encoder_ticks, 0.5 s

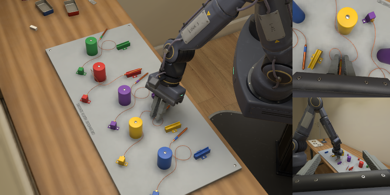R joints 13 5 -5 113 63 90 47, 369 -131 324, 8 99 -7, 98 -6 19, 110. L joints -11 24 -23 124 -65 29 105, 403 332 16, 20 32 -93, 85 -53 0, 13. Torso joints 453. Camera 292 1122 993, 12 -65 -75, -98 -19 1
2192,2102,1990,3335,2769,3067,2581,110,1924,2326,1787,3461,1308,2379,3237,13,453

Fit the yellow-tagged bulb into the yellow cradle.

2192,2102,1990,3335,2769,3067,2581,110,1924,2325,1788,3461,1311,2381,3235,0,453
